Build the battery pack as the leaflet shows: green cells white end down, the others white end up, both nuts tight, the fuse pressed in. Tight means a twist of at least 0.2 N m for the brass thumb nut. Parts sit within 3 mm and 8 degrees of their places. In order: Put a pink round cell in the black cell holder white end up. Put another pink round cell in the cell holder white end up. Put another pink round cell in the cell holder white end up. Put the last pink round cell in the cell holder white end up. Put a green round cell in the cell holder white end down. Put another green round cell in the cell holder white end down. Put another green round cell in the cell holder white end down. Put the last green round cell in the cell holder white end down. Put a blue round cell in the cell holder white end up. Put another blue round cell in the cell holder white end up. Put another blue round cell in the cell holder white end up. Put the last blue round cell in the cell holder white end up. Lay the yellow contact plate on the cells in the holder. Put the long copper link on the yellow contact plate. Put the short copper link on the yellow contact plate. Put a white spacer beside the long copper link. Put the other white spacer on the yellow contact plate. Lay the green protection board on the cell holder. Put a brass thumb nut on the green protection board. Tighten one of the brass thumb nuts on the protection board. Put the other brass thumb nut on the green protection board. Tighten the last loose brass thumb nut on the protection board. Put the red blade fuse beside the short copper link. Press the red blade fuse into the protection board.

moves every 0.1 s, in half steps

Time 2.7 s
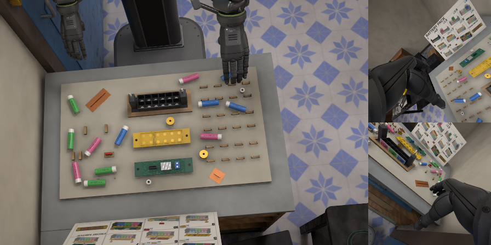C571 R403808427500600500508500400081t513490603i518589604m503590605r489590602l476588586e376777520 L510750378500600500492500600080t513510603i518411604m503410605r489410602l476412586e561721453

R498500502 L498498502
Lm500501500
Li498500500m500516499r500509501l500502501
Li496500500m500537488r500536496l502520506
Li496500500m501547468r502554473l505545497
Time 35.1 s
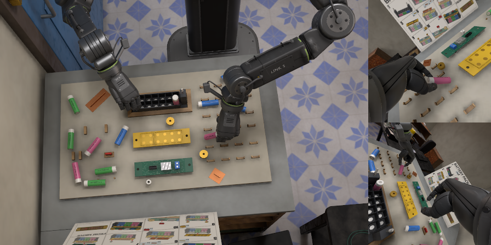C571 R446796370502598482563485424011t513522605i512556605m506537562r492534556l482533550e400787455 L505824356480598501506500600005t512473604i513448605m505463558r492466551l482467547e581768415

L500446502500508492500m500500497r500500498l501499498
L497426506499514485500r500500498e500450480
L489410512496524479500m500500498r500500498l500500498e495434475
L480400521493530472500t502481493m500500498r500500498
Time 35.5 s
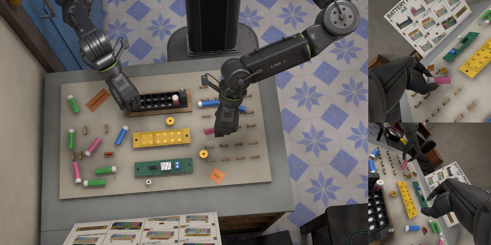C571 R446796370502598482563485424011t513522605i512556605m506537562r492534556l482533550e400787455 L504812356489599501515501599005t512473604i513448605m505463555r492466549l482466544e582761412

L469402535492536466500
L456410547489540461500e463418472
L446426559487542461500m500499499r500499499l500499499e448404472
L438442566485544460500e434396475
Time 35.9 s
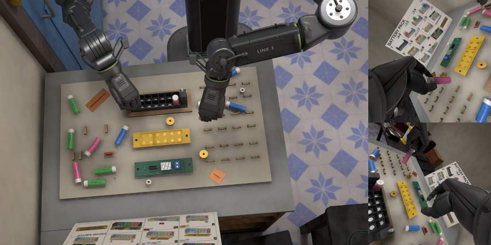C571 R446796370502598482563485424011t513522605i512556605m506537562r492534556l482533550e400787455 L497798364510599494537502593005t512473604i513448605m505463553r492465548l482465543e577748407

Re500500498 L435458573483544462500e424392481
L432472577481544462500e416406490
L432484581476542465500e411422497
L431492582476542467500e410458501
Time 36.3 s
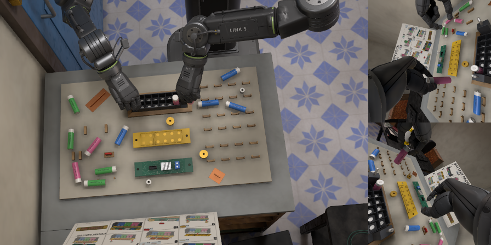C571 R446796370502598482563485424011t513522605i512556605m506537562r492534556l482533550e400787455 L486794375527594478559502581005t512473604i513448605m505462553r492465548l482465543e564732405

L431504584475540469500e416502502
L431516582475538473500e418526505
L442532570478532477500e426540506
L455546554481526484500e435538508
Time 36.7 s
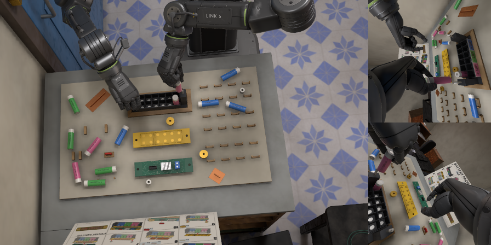C571 R446795370502598482563485424011t513522605i512556605m506537562r492534556l482533550e400787455 L475797387535584459575501566005t512473604i513448605m505462553r492465548l482465543e550734406

L473548535488520489500
L486544522491514494500
L496528509
hold
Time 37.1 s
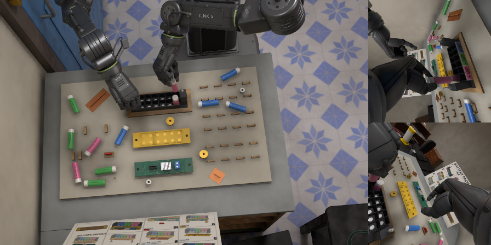C571 R446796370502598482563485424011t513522605i512556605m506537562r492534556l482533550e400787455 L473803390534581452580502560005t512473604i513448605m505462553r492465548l482465543e544738406

hold
hold
hold
L504500503504500503500e506514499
L504502501507500505500e517520497
